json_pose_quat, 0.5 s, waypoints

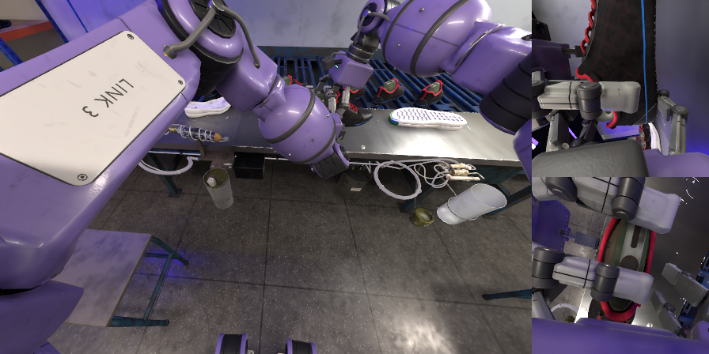R 769 -150 102, -3 25 -97, 99 12 0, 128. L 769 -110 124, 100 5 0, 0 0 -100, 100. Camera 213 6 423, 64 5 -77, 8 -100 0
{"right": {"position": [0.769, -0.150, 0.102], "rotation": [0.094, -0.659, -0.741, -0.086], "gripper": 0.128}, "left": {"position": [0.769, -0.110, 0.124], "rotation": [0.512, -0.512, 0.486, -0.488], "gripper": 0.100}}

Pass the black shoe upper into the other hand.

{"right": {"position": [0.768, -0.151, 0.103], "rotation": [0.100, -0.660, -0.740, -0.086], "gripper": 0.082}, "left": {"position": [0.768, -0.110, 0.124], "rotation": [0.511, -0.514, 0.483, -0.491], "gripper": 0.091}}
